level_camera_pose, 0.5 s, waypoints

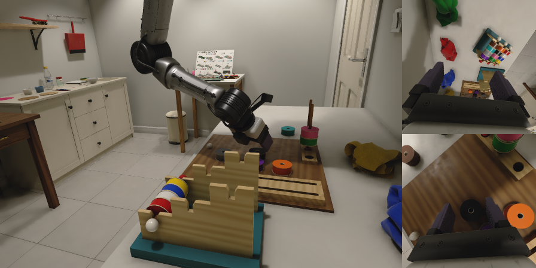R 156 292 696, 48 77 42, 66 0 -75, 64. L 138 -46 4, 0 100 0, -95 0 32, 94. Base. Camera 356, -2 35 94, 100 6 0
R539573424548577542566500425064 L535489251500600500405500532094 B500500500

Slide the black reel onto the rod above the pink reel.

R539581424548577542566500425056
